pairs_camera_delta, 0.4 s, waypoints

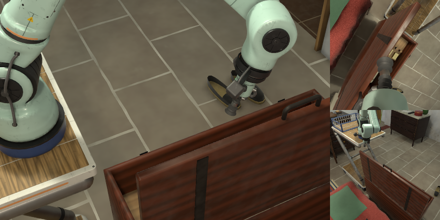R 132 4 1048, -29 75 59, -93 -38 2, 40. Camera 1867, -4 -70 -71

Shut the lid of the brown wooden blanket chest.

position x=+16 y=+36 z=+40 rotation rx=-2.7 ry=+8.0 rz=+24.1
